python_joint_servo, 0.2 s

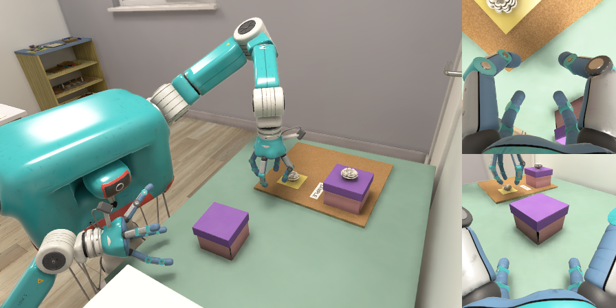R joints 26 26 -36 143 30 -49 146, 359 11 97, 45 89 -10, 60 -39 -70, 126, tips 0 -97 107, 98 0 107, 0 73 123, -73 0 123. L joints 132 84 -123 119 -67 71 64, 409 328 83, -1 0 -100, 96 28 -1, 61, tips 0 38 123, 36 0 123, 0 -36 123, -37 0 123. Torso joints 270. Base. Camera 858 -199 589, -64 56 -53, 70 71 -10
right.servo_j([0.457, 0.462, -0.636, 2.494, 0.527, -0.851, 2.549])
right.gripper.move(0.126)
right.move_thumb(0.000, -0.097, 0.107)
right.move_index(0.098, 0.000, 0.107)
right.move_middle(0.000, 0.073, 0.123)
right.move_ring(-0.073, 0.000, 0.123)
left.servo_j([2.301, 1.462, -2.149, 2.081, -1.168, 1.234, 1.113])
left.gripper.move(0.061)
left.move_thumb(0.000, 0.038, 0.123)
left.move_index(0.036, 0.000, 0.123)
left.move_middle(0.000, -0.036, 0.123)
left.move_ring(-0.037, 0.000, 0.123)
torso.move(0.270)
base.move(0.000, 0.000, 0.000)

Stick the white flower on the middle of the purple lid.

right.servo_j([0.458, 0.461, -0.637, 2.494, 0.526, -0.852, 2.550])
right.move_thumb(0.000, -0.096, 0.108)
right.move_middle(0.000, 0.072, 0.124)
left.servo_j([2.232, 1.591, -2.126, 2.056, -1.231, 1.282, 1.004])
left.gripper.move(0.058)
left.move_thumb(0.000, 0.037, 0.123)
left.move_index(0.034, 0.000, 0.123)
left.move_middle(0.000, -0.033, 0.123)
left.move_ring(-0.033, 0.000, 0.123)
